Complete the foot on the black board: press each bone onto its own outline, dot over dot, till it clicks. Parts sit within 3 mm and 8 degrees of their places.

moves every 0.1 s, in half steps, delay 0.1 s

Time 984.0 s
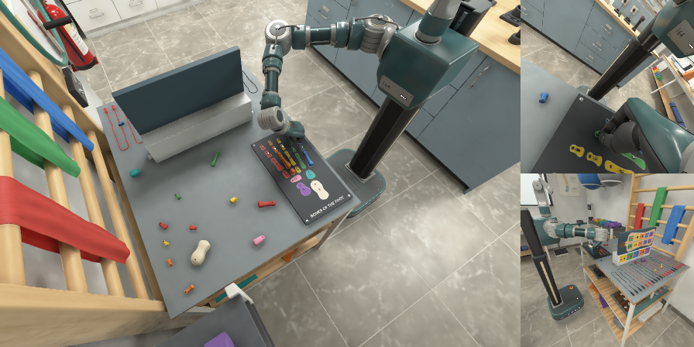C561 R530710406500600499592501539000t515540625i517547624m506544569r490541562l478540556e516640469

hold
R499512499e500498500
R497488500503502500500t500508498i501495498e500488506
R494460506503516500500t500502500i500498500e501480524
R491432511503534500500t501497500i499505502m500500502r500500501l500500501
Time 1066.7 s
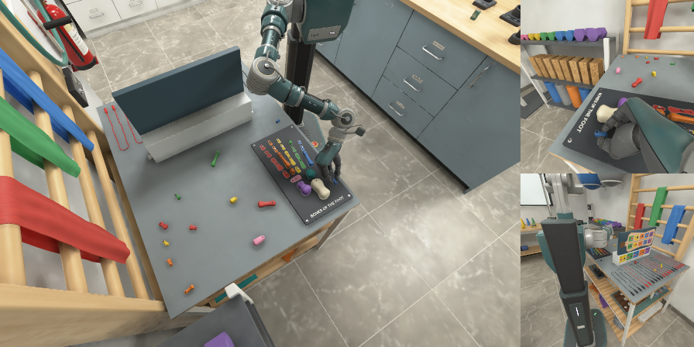C561 R566707359530579447414498448002t516533625i516557626m507544568r490542560l478540555e501644426

R503526503
R500516503
hold
hold
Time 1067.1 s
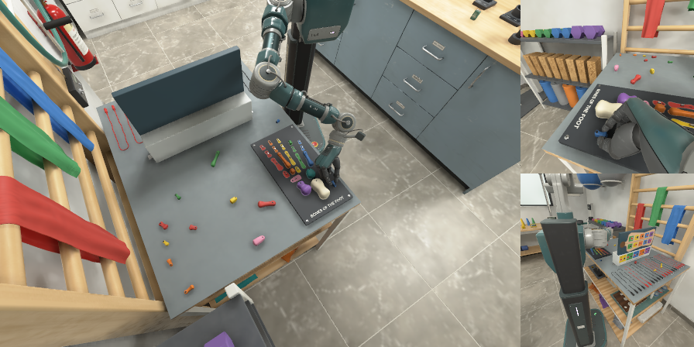C561 R567712359528580447413497450002t517533625i516557626m507544568r490542560l478540555e503649427

R501500501
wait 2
R501502501
R501504501
hold
Rt499507499i501492498
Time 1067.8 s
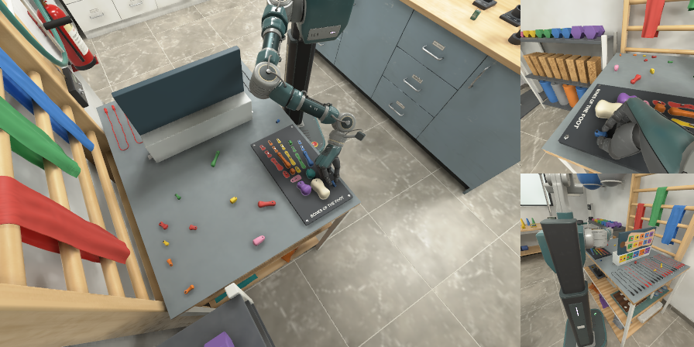C561 R566712359528580447413497450002t517533625i516557626m507544568r490542560l478540555e503649427

hold
hold
R501502501t499508498i501491497
R501500501t499506498i501493497
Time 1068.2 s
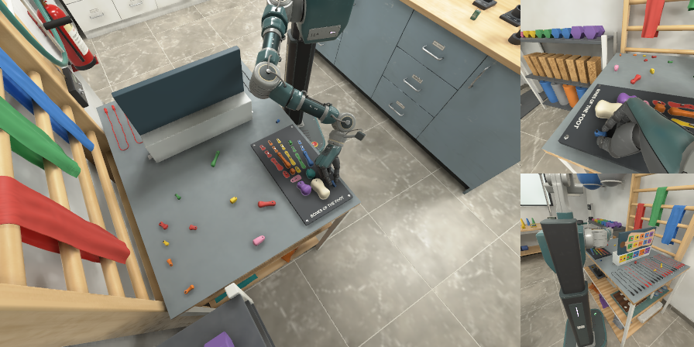C561 R566712359528580447413497450002t517533625i516557627m507544568r490542560l478540555e503649427

Rt500502499i500498499
Rt500499500i500501500
Ri500501500
R503498503t500498500i500502500
